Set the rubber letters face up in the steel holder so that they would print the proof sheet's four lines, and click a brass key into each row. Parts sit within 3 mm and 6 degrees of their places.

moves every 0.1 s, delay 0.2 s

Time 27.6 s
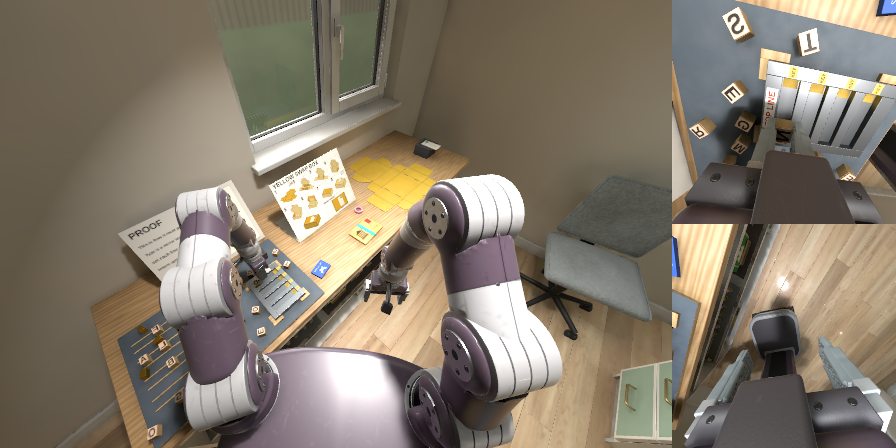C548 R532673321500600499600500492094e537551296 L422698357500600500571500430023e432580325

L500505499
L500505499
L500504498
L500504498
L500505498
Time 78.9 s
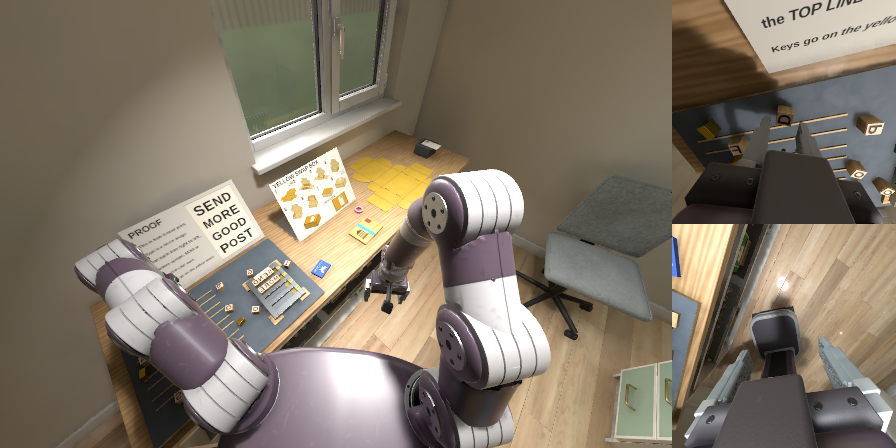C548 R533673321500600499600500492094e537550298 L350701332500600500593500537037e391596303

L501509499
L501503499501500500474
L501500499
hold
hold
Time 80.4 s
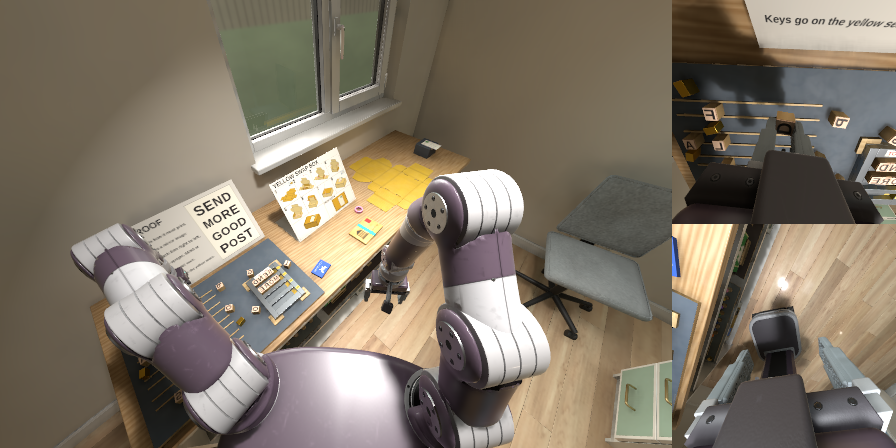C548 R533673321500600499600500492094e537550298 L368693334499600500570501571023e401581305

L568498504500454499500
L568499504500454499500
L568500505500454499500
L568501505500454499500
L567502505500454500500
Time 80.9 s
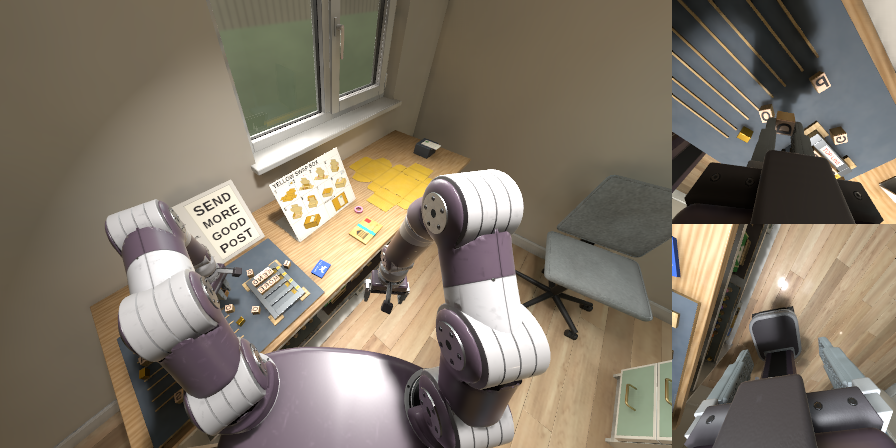C548 R533673321500600499600500492094e537550298 L402693336499600500495500600023e420573310

L562503504500458500500
L553503503501464500500
L538504502501474499500
L524506501501484499500
L511511501500492499500
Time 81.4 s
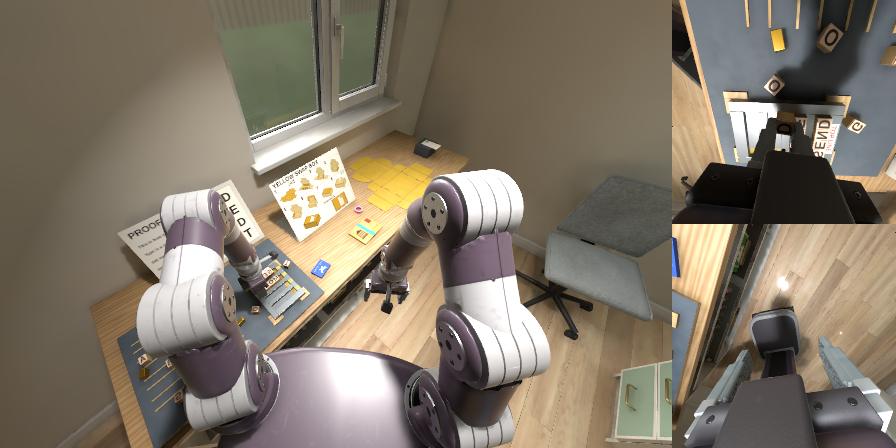C548 R532673321500600499600500492094e536550298 L431694339499600500434500575023e437572315

L504515500
L501511499
hold
hold
hold
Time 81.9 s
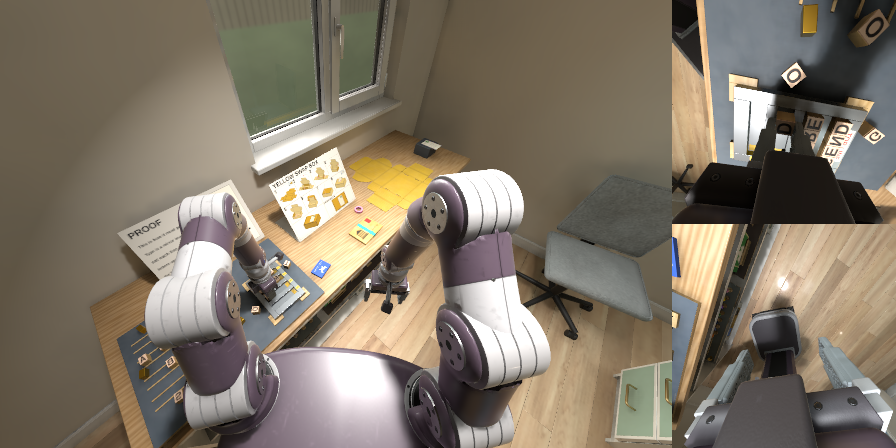C548 R532673321500600499600500492094e537550297 L434700339500600499428500570023e438576318

L500500499
L500501500
L499502499
L499503499
L500505498
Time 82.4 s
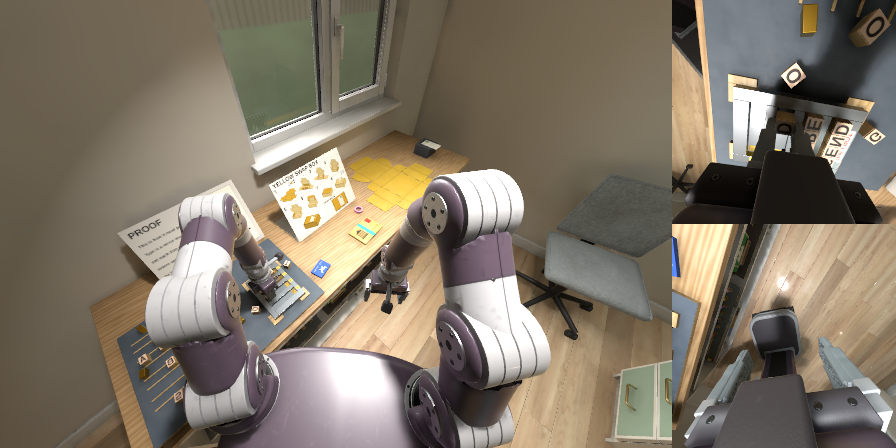C548 R532673321500600499600500492094e536550298 L434700339500600499428500570023e438577318

L500505498
L499506498
L499505499
L499503499
L500501499
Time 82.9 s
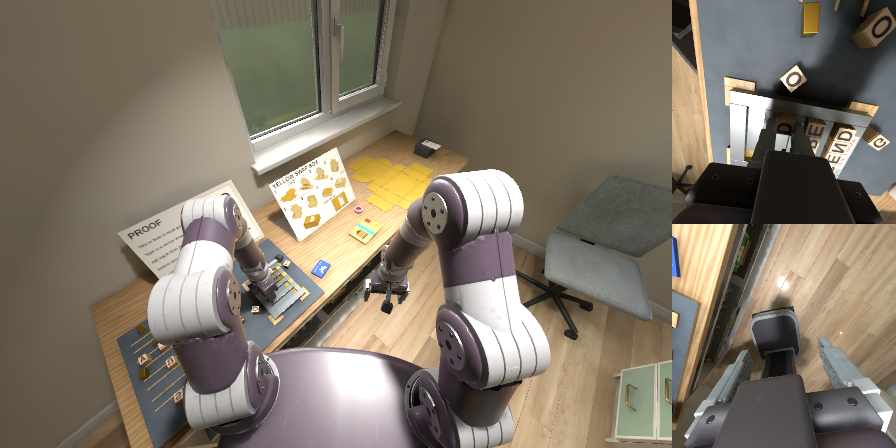C548 R532673321500600499600500492094e537550298 L433703338500600499428501570023e437579319

hold
hold
L500499499501500500510
L500499499501500500507
hold
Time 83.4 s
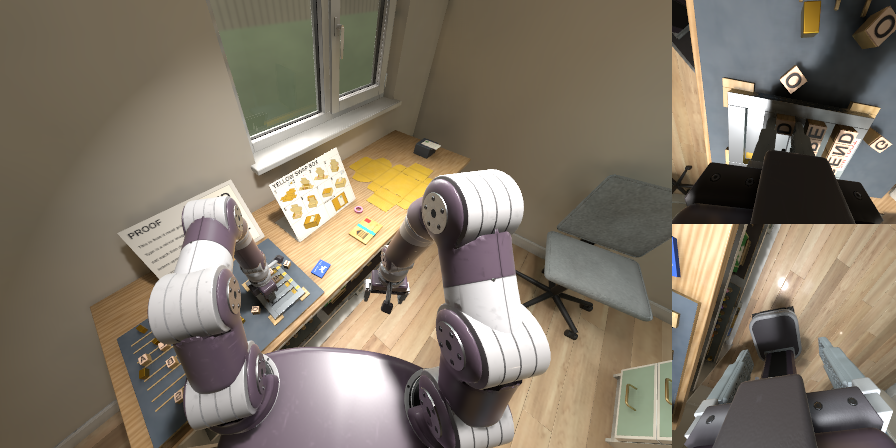C548 R532673321500600499600500492094e536550298 L433704339500600500428500570033e437580319

hold
L501495499
L501488499
L499484496500498500500
L496487490500494500500
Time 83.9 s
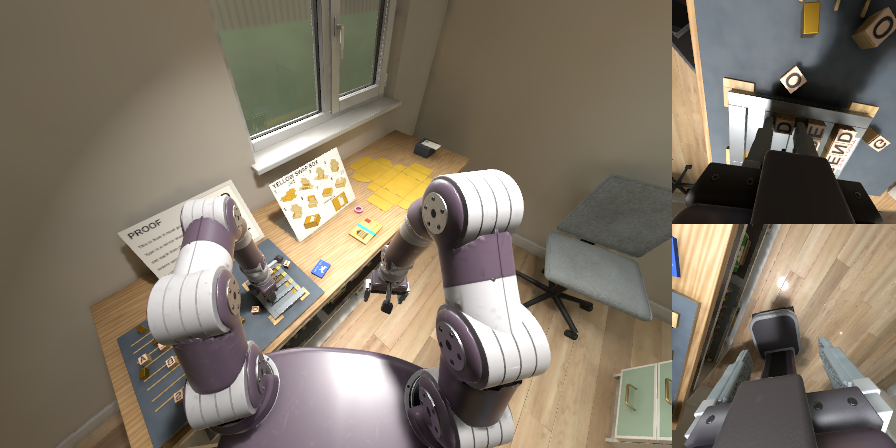C548 R532673321500600499600500492094e537550297 L433702338500600500428500570030e437578318

L491491481500486500507
L484494467500476500500
L478495454500467500500
Re500500501 L474496445499460501500e477493468
Re500500502 L470497441499457501500e477496456
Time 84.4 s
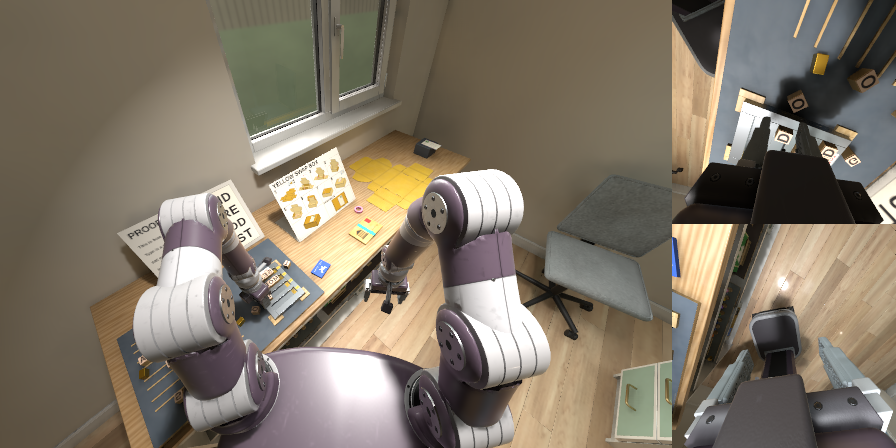C548 R532673321500600499600500492094e536550298 L426697325500600501410500543037e431572311

Re500500502 L466498443499455500500e476499452
L462499446500455500500e472500456
Re500501501 L460501445500455500500e464500461
Re500500499 L465502442499457500500e459500464
L476503442499461500500e470502460
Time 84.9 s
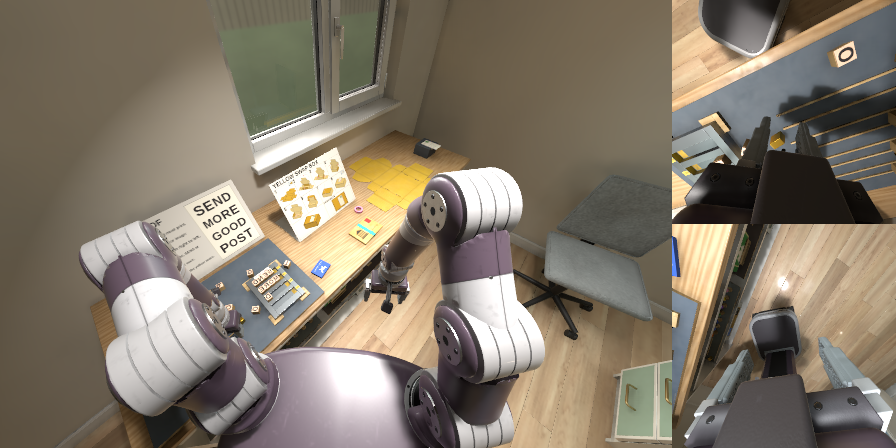C548 R532673321500600499600500492094e536550299 L408697297500600500406500465037e416571289

Re500501498 L488504450500468501500e485504462
Re500500500 L499506465500478501500e495506473
L504505480500488501500e495505487
Re500501500 L504504492e493503496
L503501498500499500500e493501502
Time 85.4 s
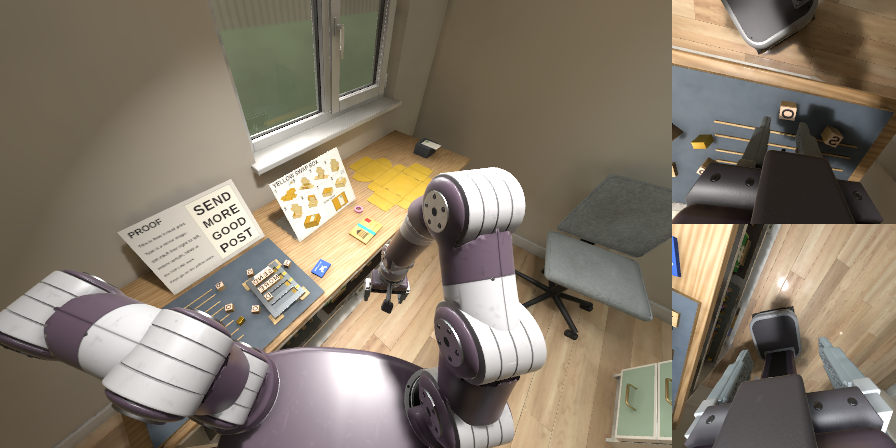C548 R532672322500600499600500492094e536549298 L401698275500600500434500425037e411572272

L501500500e494500503
Le497500501
L501500499500500500500
hold
L500502499
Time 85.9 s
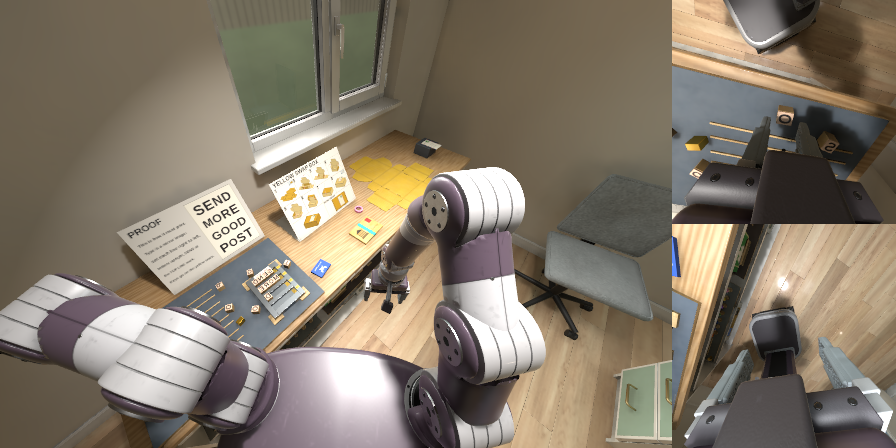C548 R533672321500600499600500492094e537549298 L402699275500600500435500424037e410572272

L499508500500499500500
Re500500501 L499512500500498500500e499513501
Re499500501 L499514500e502515500
L500512500e502513500
Re500501498 L501507500e502508500
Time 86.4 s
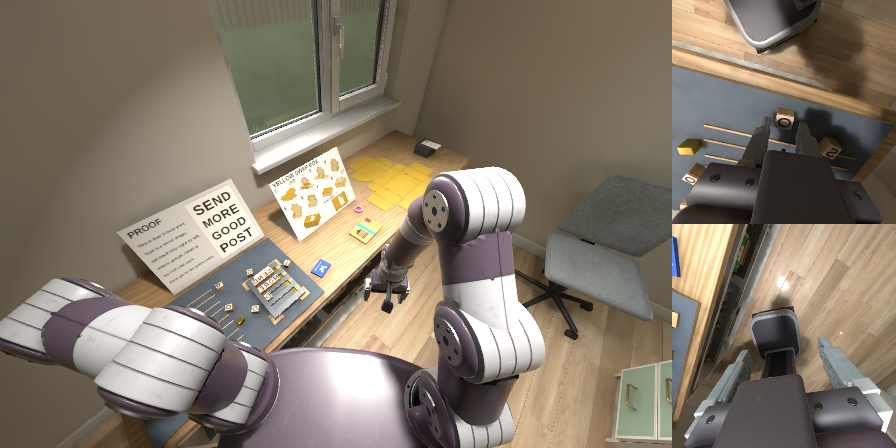C548 R533672321500600499600500492094e537549298 L401703275500600500436500423037e409577272

L501502500500500500474
hold
hold
hold
L501494499
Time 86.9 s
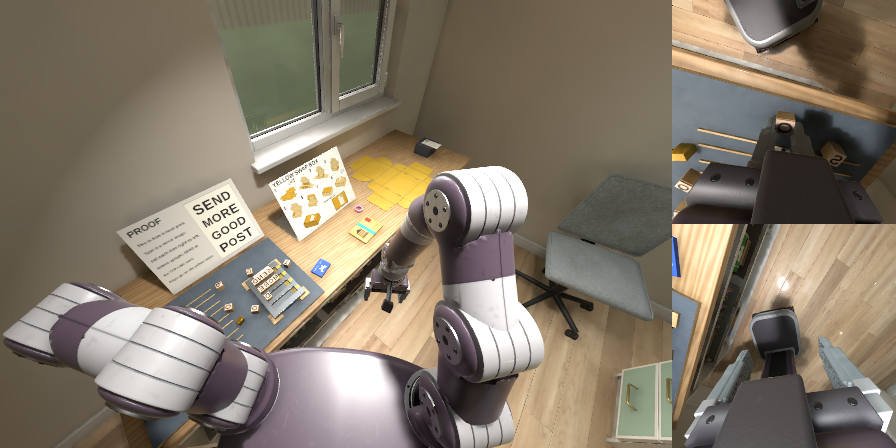C548 R532671321500600499600500492094e537549298 L401705275500600500436500423024e409578273

Re500500501 L501482499e502483499
Re500500501 L500472503500502501500e500473503
Re500500500 L499471511500507500500e497472510
Re500500498 L501477525500514499500e499478522
Re500500497 L507486542500524499500e505487536
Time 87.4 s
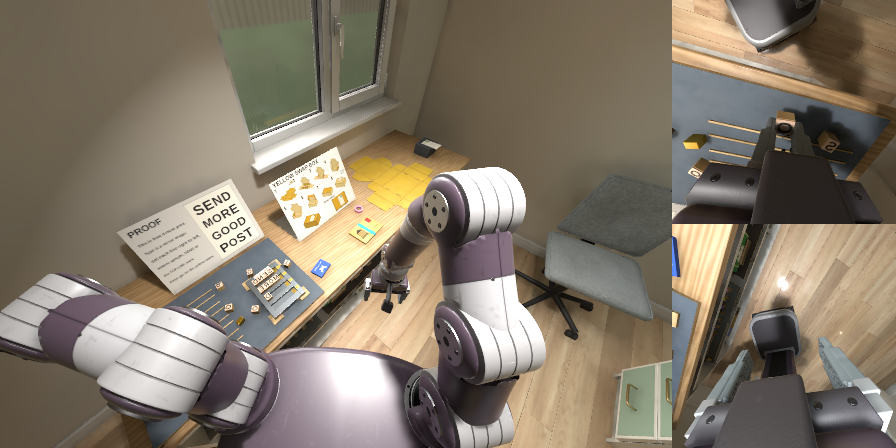C548 R532672321500600499600500492094e536549298 L401696277499600500433500426024e409570274

Re500500497 L519492555500534500500e517493546
L533495561500541500500e534496549
Re500500500 L542495561500544500500e543497547
Re500500499 L545496558501546500500e545498544
L542497558501546500500
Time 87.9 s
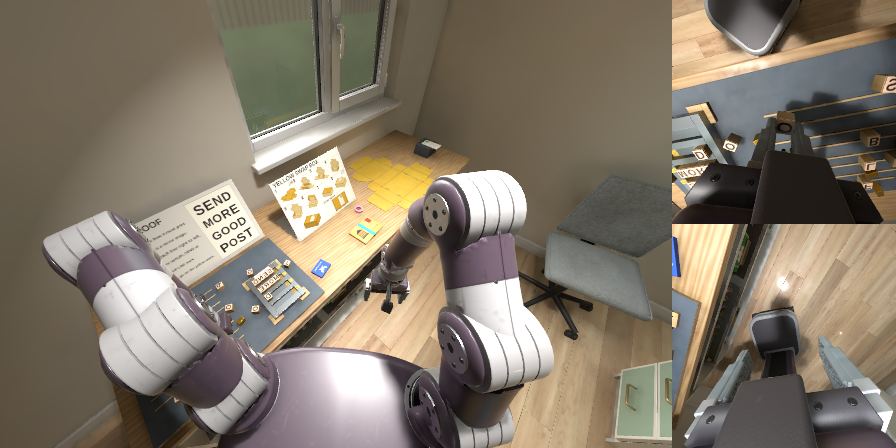C548 R533672321500600499600500492094e537550297 L414693303500600500403500477024e418566299

L539499561501546500500
L535501561500544500500
L532503557501540499500
L526505546501532499500
L518505531501522499500
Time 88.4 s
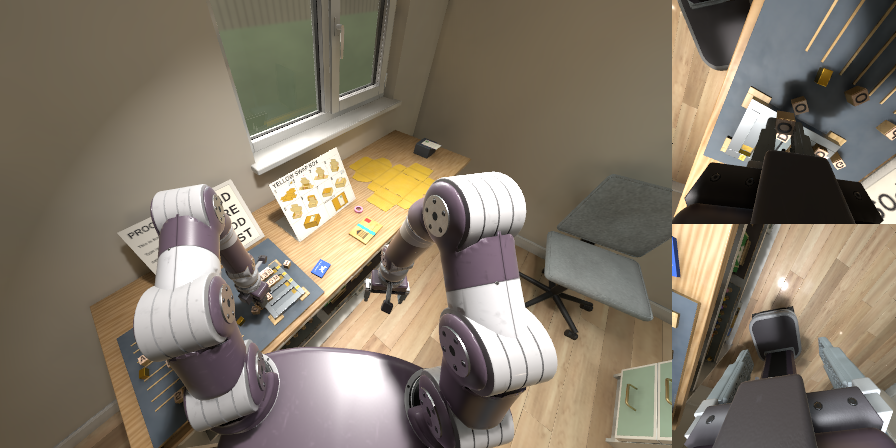C548 R532672321500600499600500492094e537550297 L432693334499600499415500553024e437569315

L511508517501513499500
L505513506
L501514501
hold
hold
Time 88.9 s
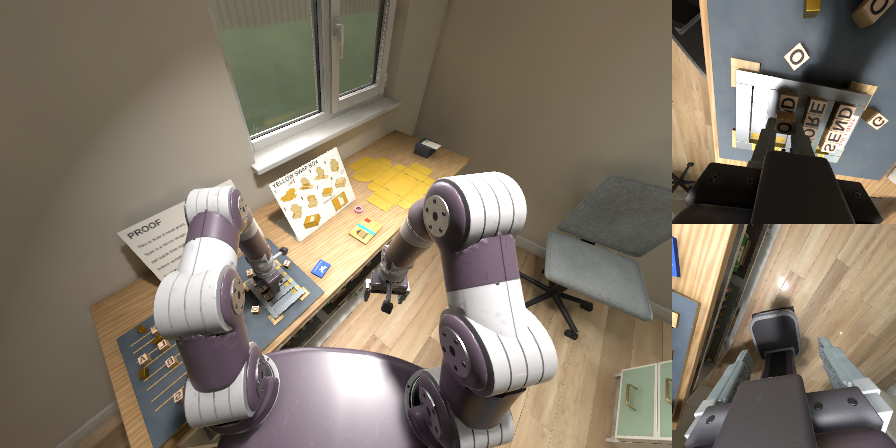C548 R532672321500600499600500492094e537550297 L438699343500600500429500570024e441575321

L501499499
hold
hold
hold
L500501498
L499503498
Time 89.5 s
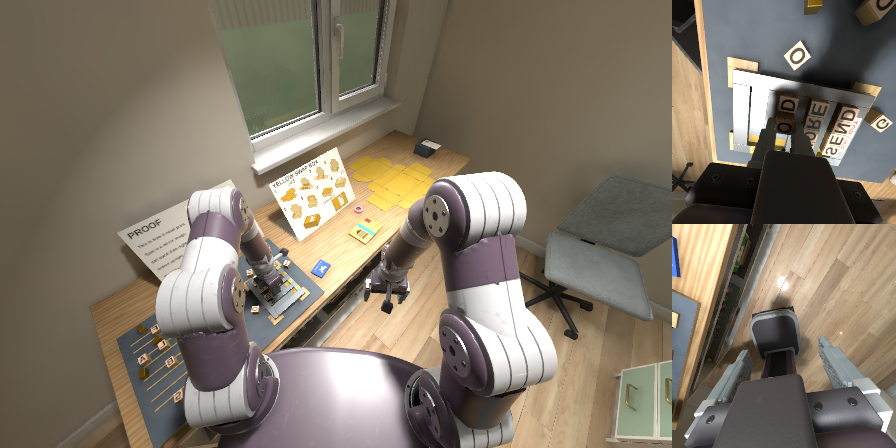C548 R532672321500600499600500492094e537550297 L438699343500600500429500570024e441576321

L499505498500501500500
L499505498
L499505498
L499504498
L499504498
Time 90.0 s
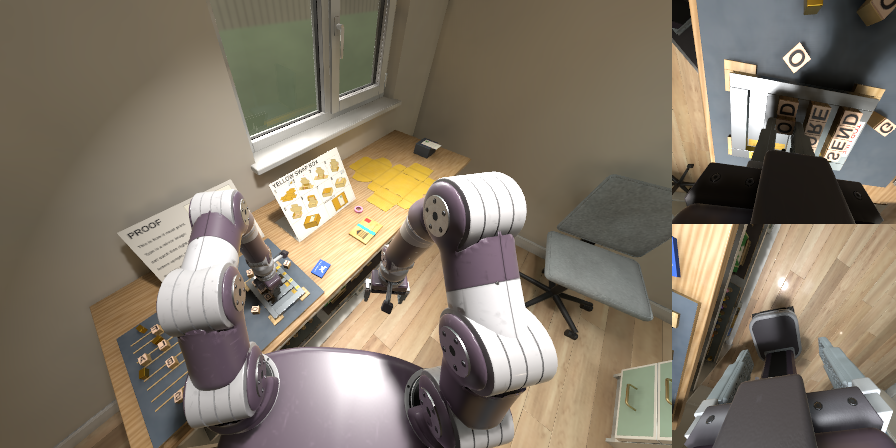C548 R532672321500600499600500492094e537550297 L437702342500600500429500571024e440578322

L500504498
L500503498
hold
hold
L500499499
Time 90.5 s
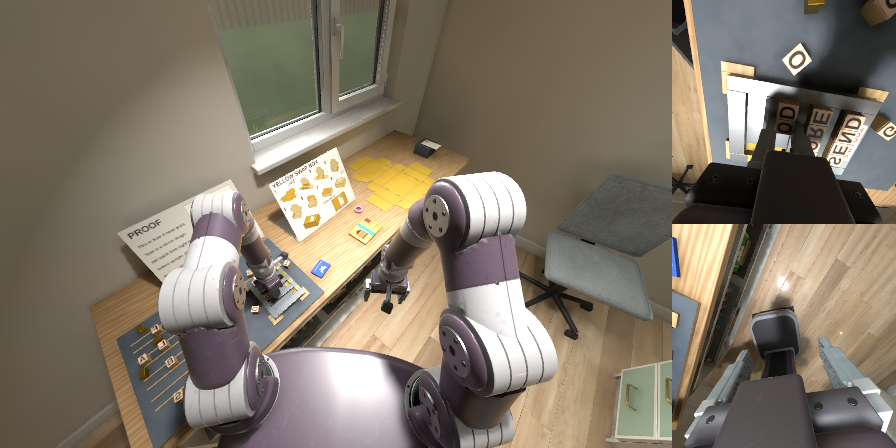C548 R532672321500600499600500492094e536550297 L437703342500600500429500571024e440579323

hold
hold
hold
L500499499500500500510
L500499499500500500507
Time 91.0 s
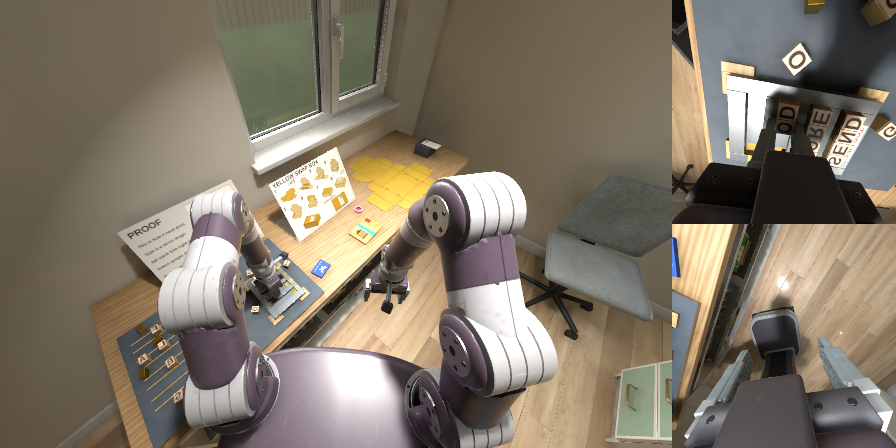C548 R532672321500600499600500492094e537550296 L437703342500600500429500571024e440579323

hold
hold
L500498499
L500491499
L499484498500499501500
L494486496500494501500
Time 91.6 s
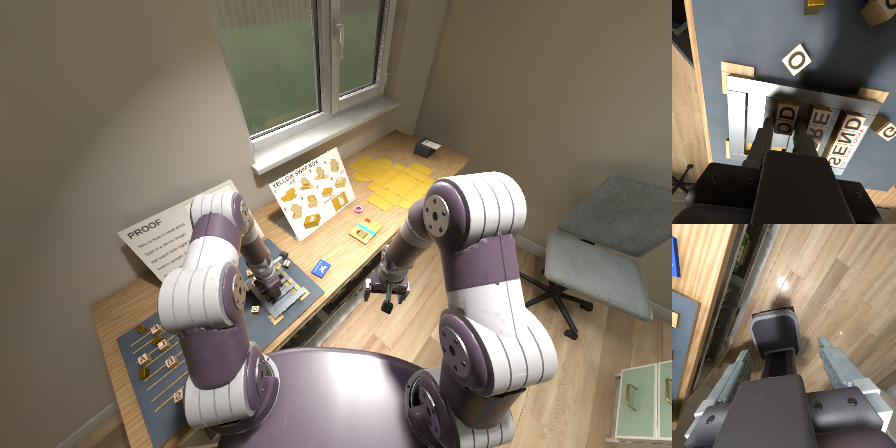C548 R532672321500600499600500492094e537550296 L437702342500600500429500571031e440578322

L485492494500488500507
L470496490500477500500
L456496486500467500500
L446497482500459500500
L441499480500455501500
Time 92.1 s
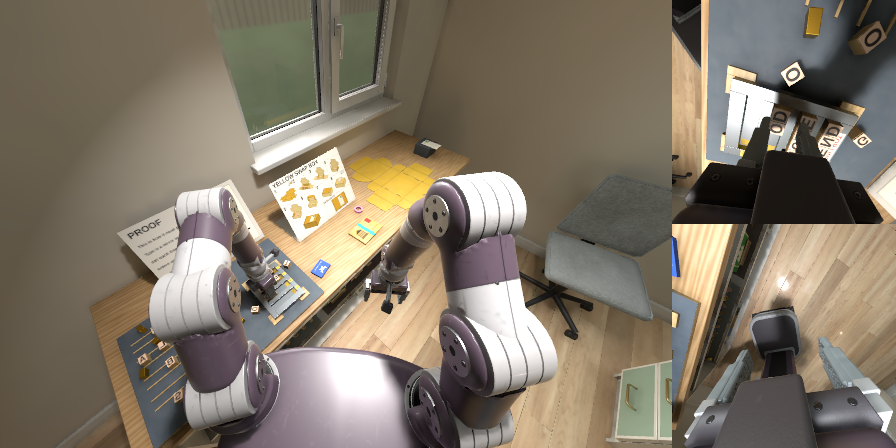C548 R532672321500600499600500492094e536550297 L427698339500600500414500551038e431574318

L444501480499457501500
L451502483499463501500
L466503488500474501500
L479503493500484501500
L491501496500492501500
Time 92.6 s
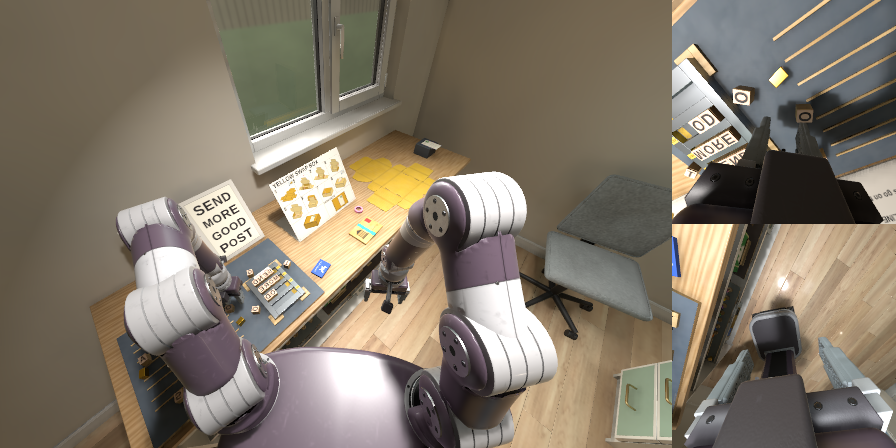C548 R533672321500600499600500492094e537550297 L400699330501600500402501482038e413576310

hold
hold
L501499499
hold
L501501499
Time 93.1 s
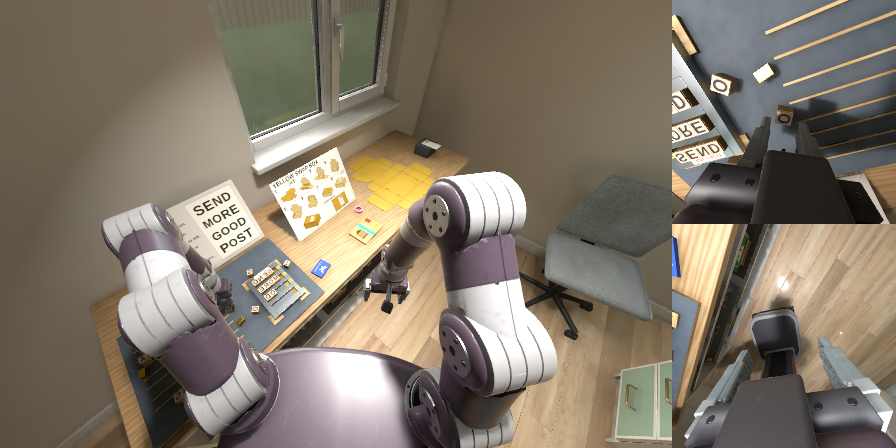C548 R533672321500600499600500492094e537550297 L396699329500600500404500472038e412577309

L501506500
L501511501
L500513500
L500513499
L501508499
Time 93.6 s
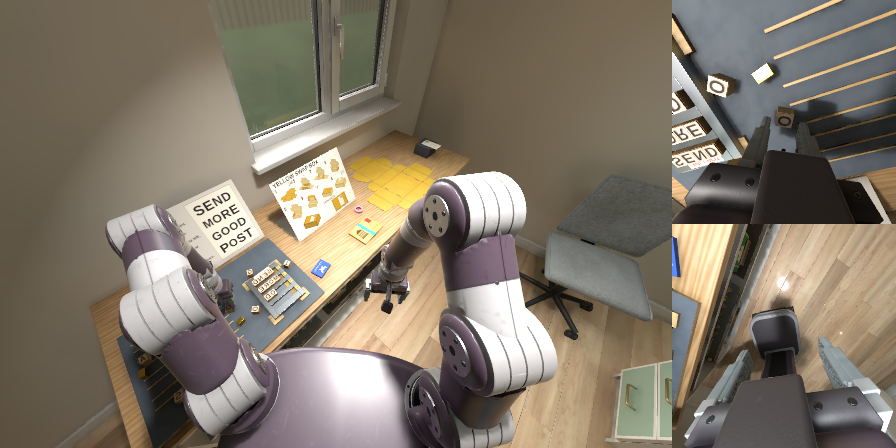C548 R532672321500600499600500492094e537550297 L397703330500600500404500473038e411580311

L501503499500500501474
hold
hold
hold
L501496500
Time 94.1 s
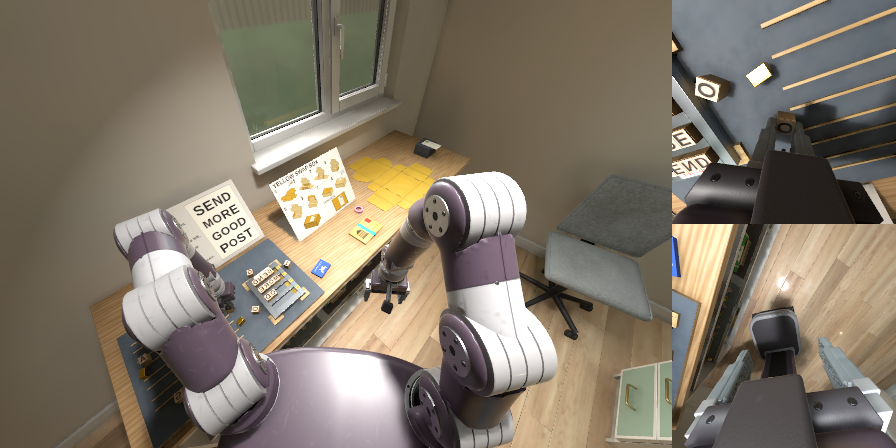C548 R533672321500600499600500492094e537550297 L396706329499600500404499473023e410583312

L501485500
L502474500500501500500
L508471502500505500500
L519475505500512499500
L534484512500523499500
